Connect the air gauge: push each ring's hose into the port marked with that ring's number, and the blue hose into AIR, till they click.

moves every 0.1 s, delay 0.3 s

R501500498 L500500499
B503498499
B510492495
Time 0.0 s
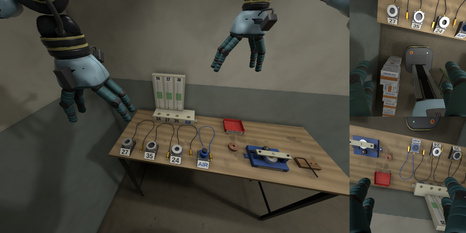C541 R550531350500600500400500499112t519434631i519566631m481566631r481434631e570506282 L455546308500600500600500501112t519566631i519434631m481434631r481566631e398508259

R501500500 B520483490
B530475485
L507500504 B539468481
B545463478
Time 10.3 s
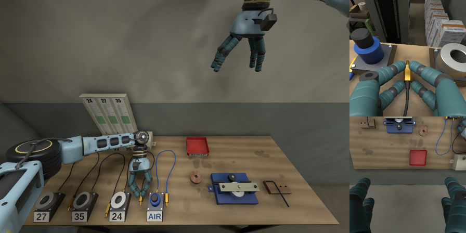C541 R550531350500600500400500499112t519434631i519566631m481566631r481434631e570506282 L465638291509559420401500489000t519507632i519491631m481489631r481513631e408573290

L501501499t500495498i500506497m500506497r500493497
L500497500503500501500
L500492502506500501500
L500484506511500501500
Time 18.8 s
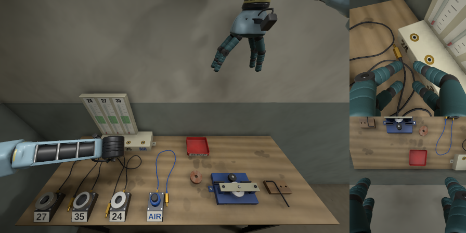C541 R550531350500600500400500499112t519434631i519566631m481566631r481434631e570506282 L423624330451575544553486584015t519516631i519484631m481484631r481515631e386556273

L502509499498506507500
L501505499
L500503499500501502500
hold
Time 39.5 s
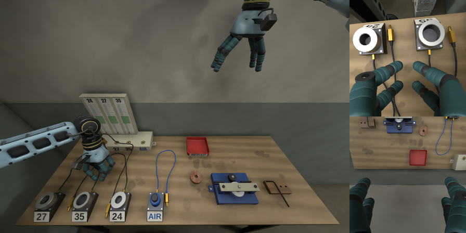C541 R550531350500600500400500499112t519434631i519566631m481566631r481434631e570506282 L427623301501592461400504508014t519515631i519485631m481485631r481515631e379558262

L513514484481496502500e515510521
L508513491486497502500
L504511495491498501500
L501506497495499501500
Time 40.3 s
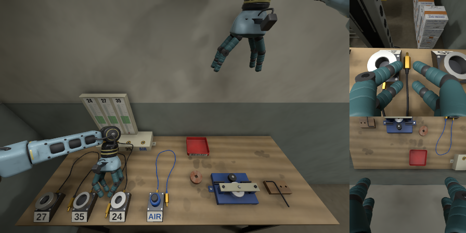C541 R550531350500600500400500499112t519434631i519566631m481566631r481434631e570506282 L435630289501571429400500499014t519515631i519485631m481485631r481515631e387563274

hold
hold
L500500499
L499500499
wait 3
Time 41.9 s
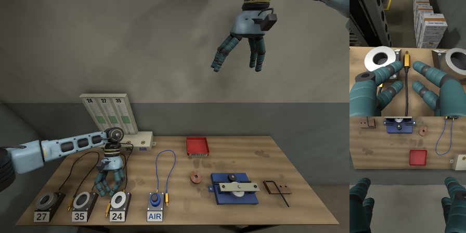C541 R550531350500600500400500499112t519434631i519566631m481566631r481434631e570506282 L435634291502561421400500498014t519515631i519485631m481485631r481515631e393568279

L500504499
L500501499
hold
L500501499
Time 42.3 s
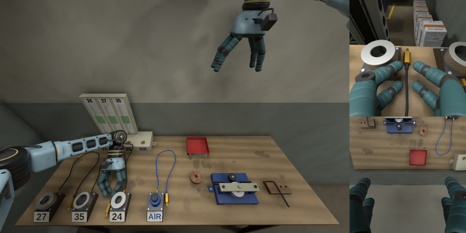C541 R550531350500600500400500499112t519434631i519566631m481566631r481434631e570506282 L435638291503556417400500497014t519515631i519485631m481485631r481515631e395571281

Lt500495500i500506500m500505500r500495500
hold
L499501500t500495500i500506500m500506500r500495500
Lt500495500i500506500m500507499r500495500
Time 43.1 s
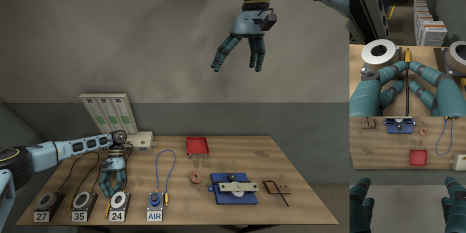C541 R550531350500600500400500499112t519434631i519566631m481566631r481434631e570506282 L435638291503556417400500497000t519508631i519492631m481487632r481509631e395571281

L497501501t500494499m500509498r500494499
L495501504m500510498r500494499
L493501508i500507497m500507497r500496498
L490501513t500491496i500513494m500514494r500490495
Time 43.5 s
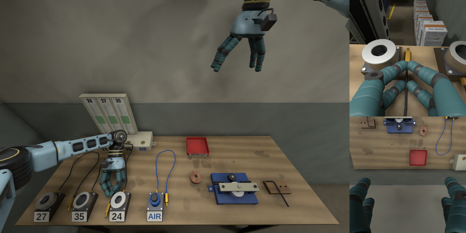C541 R550531350500600500400500499112t519434631i519566631m481566631r481434631e570506282 L435638292503556417400501497000t519505633i519493633m481489633r481506632e395570281

L490501515t500486493i500521489m500521489r500482490
L491501514t500481489i500528483m500528484r500475485
L494500510t500484491i500525485m500524486r500478487
Lt500495496i500512493m500512493r500491494
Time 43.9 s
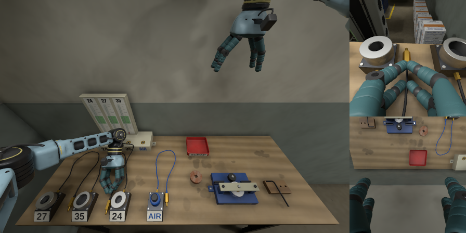C541 R550531350500600500400500499112t519434631i519566631m481566631r481434631e570506282 L432638295503556417400500497000t519504632i519494633m481491633r481505632e397571283

L498499500t500507499i500496497m500498498r500505498
L500497495t500511499i500491498m500493499r500511499
L501495489501501500500i500491499m500492499r500512500
L503493482502501500500r500508501
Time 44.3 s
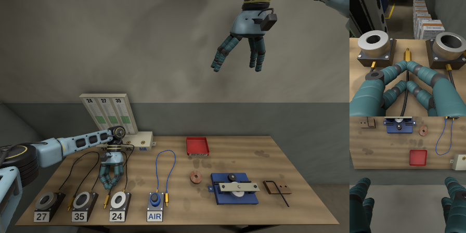C541 R550531350500600500400500499112t519434631i519566631m481566631r481434631e570506282 L431638298503556417400500497000t519506631i519493632m481491632r481506631e398571283

L504493479503501500500m500497500r500503500
L503494480503501500500
L502496486
Lm500501500
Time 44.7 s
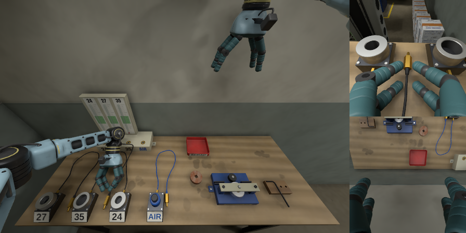C541 R550531350500600500400500499112t519434631i519566631m481566631r481434631e570506282 L431636294502557418400500498013t519515631i519485631m481484631r481516631e396570281

L501499497
hold
hold
hold
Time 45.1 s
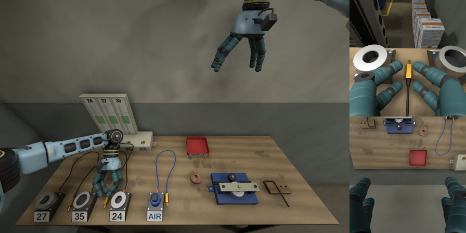C541 R550531350500600500400500499112t519434631i519566631m481566631r481434631e570506282 L432635290501559419400500499014t519515631i519485631m481484631r481516631e392568278

L500500497500501500500
L500502496500502500500
L499504495
L499505495500503500500
L499505495
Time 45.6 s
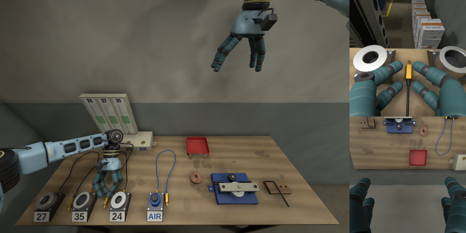C541 R550531350500600500400500499112t519434631i519566631m481566631r481434631e570506282 L432636289501559419400500499014t519515631i519485631m481485631r481516631e392568278

L500505496
L500504497
hold
L501501498
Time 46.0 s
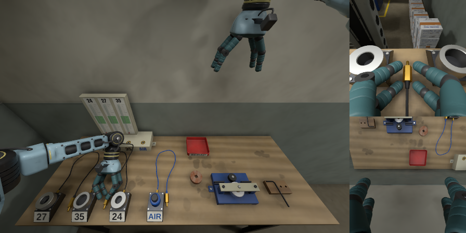C541 R550531350500600500400500499112t519434631i519566631m481566631r481434631e570506282 L431637288499559419400500502014t519515631i519485631m481485631r481516631e392569278

Lt500496500i500505500m500504500r500496500
hold
Lt500496500m500504500
Lt500496500i500505500m500505500r500496500
Lt500496500i500505500r500496500
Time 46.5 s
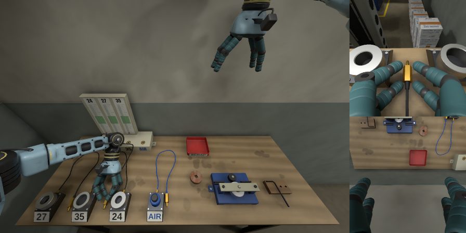C541 R550531350500600500400500499112t519434631i519566631m481566631r481434631e570506282 L431638288498559419400500502013t519515631i519485631m481485631r481516631e392569278

Lt500496500i500505500m500505500r500496500
Lt500496500i500505500m500503500r500496500
Lt500499499i500502499m500504498r500498499
Lt500495497i500508496m500510495r500491496
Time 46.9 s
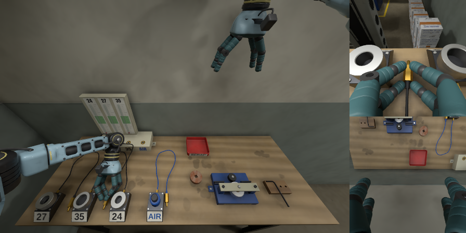C541 R550531350500600500400500499112t519434631i519566631m481566631r481434631e570506282 L431638288499559419400500502000t519509631i519492631m481489631r481511631e392569278

Lt500498499i500504498m500506498r500496498
L500500499i500503498m500505498
L500496501503500501500
L500492503506500500500m500505498
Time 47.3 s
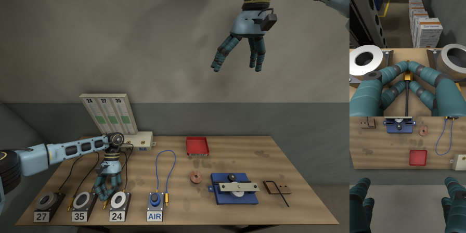C541 R550531350500600500400500499112t519434631i519566631m481566631r481434631e570506282 L431638288498559419400500502000t519507630i519494631m481490631r481510631e392569278

L500484506511500500500
L501478508514501500500
L501478507513500500500
L501482506510500500500
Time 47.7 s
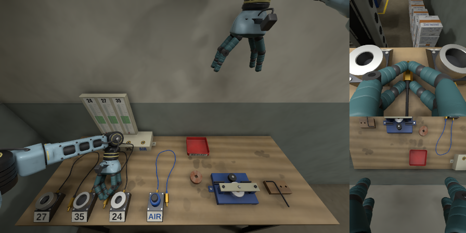C541 R550531350500600500400500499112t519434631i519566631m481566631r481434631e570506282 L431637289498562422400500502000t519507631i519494630m481490631r481510631e391568277

hold
L500495501502500500500
hold
hold
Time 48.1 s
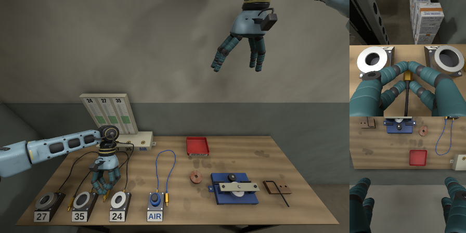C541 R550531350500600500400500499112t519434631i519566631m481566631r481434631e570506282 L431630292498573432400500502000t519507631i519494630m481490631r481510631e387563273

hold
L501498501502501499500
L501496505505501499500
L501493510509502498500
L501489515513502498500
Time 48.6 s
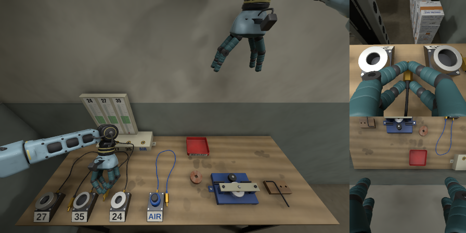C541 R550531350500600500400500499112t519434631i519566631m481566631r481434631e570506282 L431630292498573432400500502000t519507631i519494630m481490631r481510631e387563273

L501487520517503496500
L502485524521503496500
L502485526522504495500
L503486527522504496500
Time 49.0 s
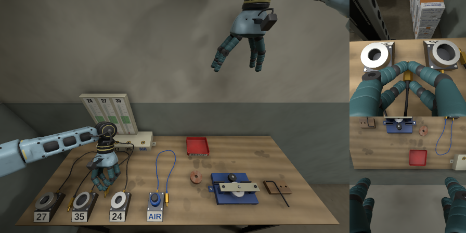C541 R550531350500600500400500499112t519434631i519566631m481566631r481434631e570506282 L431627296498581441400502505000t519507631i519494630m481490631r481510631e385561271

L503488528522504495500e495490493
L504489528523504495500
L503489528523504495500
L503489528523504496500
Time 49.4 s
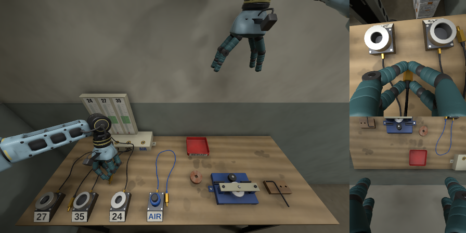C541 R550531350500600500400500499112t519434631i519566631m481566631r481434631e570506282 L432623305501592460401505510000t519507631i519494630m481490631r481510631e383558269

L503490528523504496500
L504490528523504495500
L504490528523504495500
L504490528522504495500
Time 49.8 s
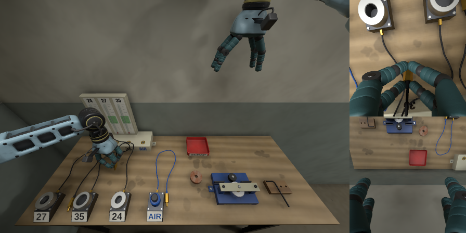C541 R550530350500600500400500499112t519434631i519566631m481566631r481434631e570506282 L433620315505599486402507516000t519507631i519494630m481490631r481510631e381556265

L503490528522504495500
L503490528523504495500
L502493527523504495500
L502497526523504496500
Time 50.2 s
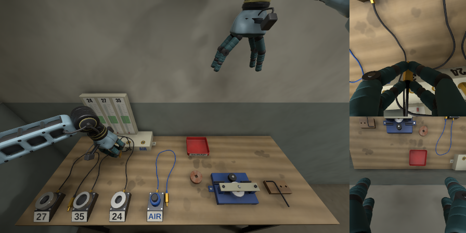C541 R550530350500600500400500499112t519434631i519566631m481566631r481434631e570506282 L434617326510599512403507523000t519507631i519494630m481490631r481510631e379555261

L502502523521504496500
L502506520518503496500
L501508514514502497500
L501507508509502498500t500498499i500504499m500504499r500496499
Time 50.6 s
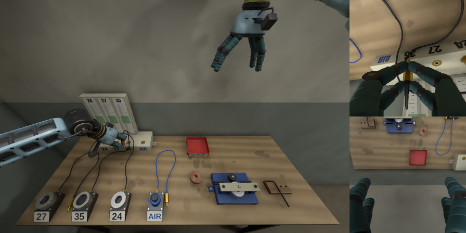C541 R550530350500600500400500499112t519434631i519566631m481566631r481434631e570506282 L435614337517591537405506529000t519507631i519494630m481490631r481510631e378556257

L500504504505501499500t500495498i500509496m500508497r500492497
Lt500494497i500510495m500509496r500491496
Lt500493497i500512495m500510496r500490496
Lt500492497i500512494m500511495r500488495
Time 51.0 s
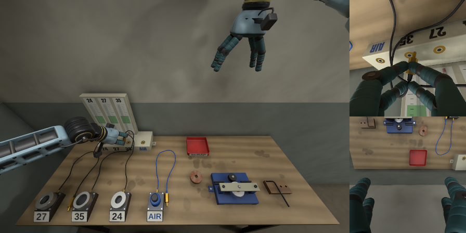C541 R550530350500600500400500499112t519434631i519566631m481566631r481434631e570506282 L435616343521583552406504533000t519507631i519494630m481492630r481508630e377558255

Lt500492496i500513493m500512494r500487494
Lt500491495i500515492m500514493r500486493
Lt500490495i500516491m500515492r500485492
L501499499501500500500t500489495i500517491m500516492r500484492
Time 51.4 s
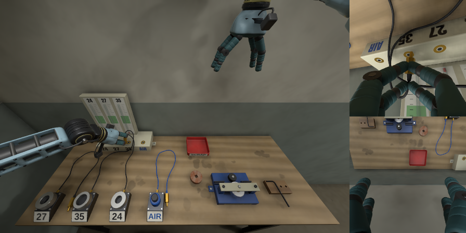C541 R550530350500600500400500499112t519434631i519566631m481566631r481434631e570506282 L435617344522582553406503534000t519506630i519495630m481494630r481508630e377558255

L501499499503500499500t500489495i500518490m500517491r500483491
L501499499505500498500t500488494i500519489m500518490r500481490
L501500498508500496500t500487493i500520488m500518489r500481489
L502500498511500495500i500521487m500519489r500480488
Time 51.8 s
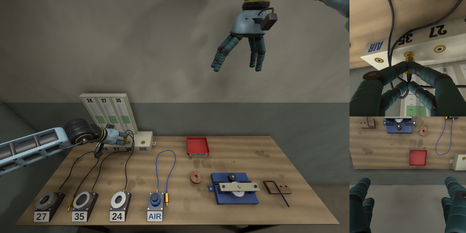C541 R550530350500600500400500499112t519434631i519566631m481566631r481434631e570506282 L435617344522581554406503534000t519506630i519495630m481494630r481507630e377558254

L502500498513500494500t500486493i500523487m500520488r500479488
L501500499513500493500t500485492i500524486m500521487r500478487
L501500499513500493500i500524485m500522487r500477486
L501500499512500494500t500484491i500525483m500523485r500476485
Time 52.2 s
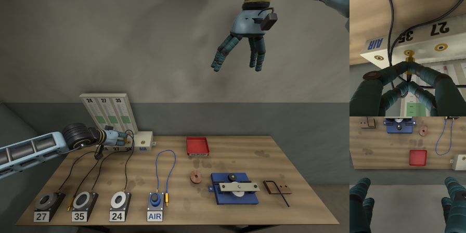C541 R550530350500600500400500499112t519434631i519566631m481566631r481434631e570506282 L435617344525575561406504534000t519506630i519495630m481495629r481507630e375559250

L502500499509500496500t500483490i500526482m500524484r500475484
L502500498506500497500t500482490i500527482m500525484r500474483
Li500528481m500525483
hold
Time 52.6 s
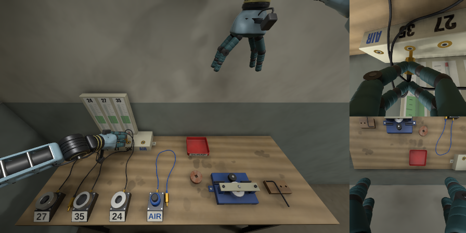C541 R550530350500600500400500499112t519434631i519566631m481566631r481434631e570506282 L436616344531563572406506534000t519506630i519496630m481495629r481506630e375559246

hold
hold
L501500500
L502501502
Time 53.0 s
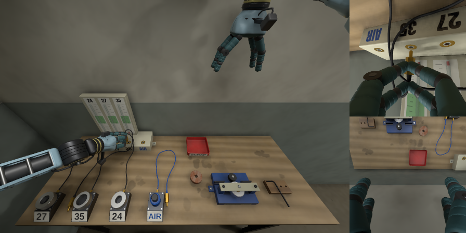C541 R550530350500600500400500499112t519434631i519566631m481566631r481434631e570506282 L436617344532559574406507535000t519505630i519496630m481495629r481506630e374559245

L503503503
L503505504
L503506502
L502506501
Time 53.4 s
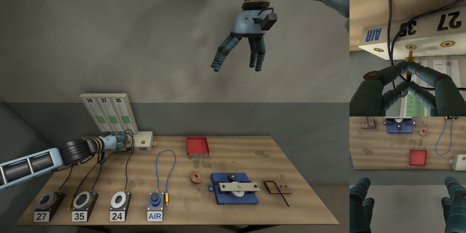C541 R550530350500600500400500499112t519434631i519566631m481566631r481434631e570506282 L436617345532559574406507535000t519505630i519496630m481495629r481506630e375560246

L501505499
L500503499
hold
hold
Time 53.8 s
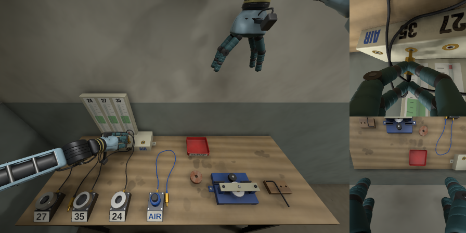C541 R550530350500600500400500499112t519434631i519566631m481566631r481434631e570506282 L437619346532559574406507535000t519505630i519496630m481495629r481506630e375561248

L501500499r500474483
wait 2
L501500497
L500501496
L499503494
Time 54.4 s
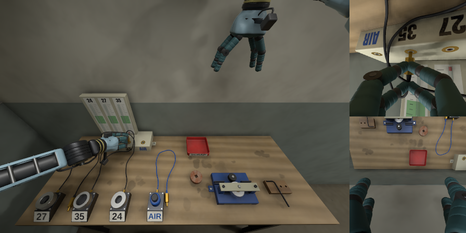C541 R550530350500600500400500499112t519434631i519566631m481566631r481434631e570506282 L436620346532559574406507535000t519505630i519496630m481495629r481506630e375561248

L499504494
L499505495
L500506497r500474483
hold
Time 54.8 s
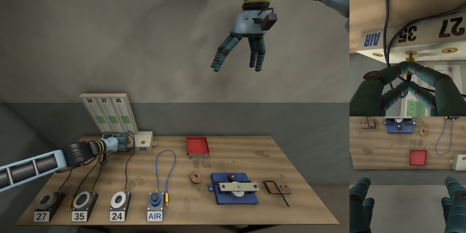C541 R550530350500600500400500499112t519434631i519566631m481566631r481434631e570506282 L436620345532559574406507535000t519505630i519496630m481496629r481506630e375561247

hold
hold
hold
Li500527481r500475483
